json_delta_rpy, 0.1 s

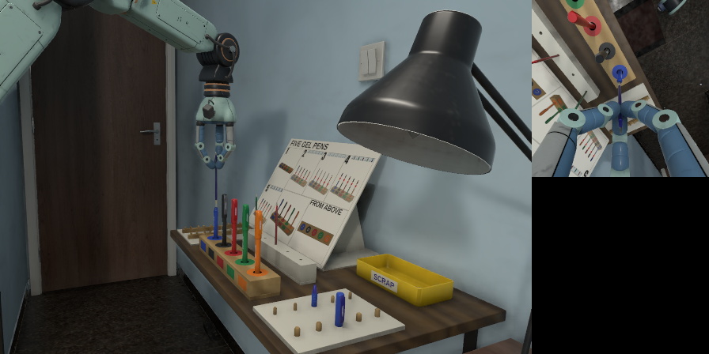R 504 106 217, -1 1 -100, -32 95 1, 1, tips 0 -8 146, 7 4 147, -8 4 146. Base. Camera 31 -698 309, 60 79 -13, 79 -61 2

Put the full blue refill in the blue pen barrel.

{"arm": {"position": {"x": 0.1, "y": -0.1, "z": -1.7}}}
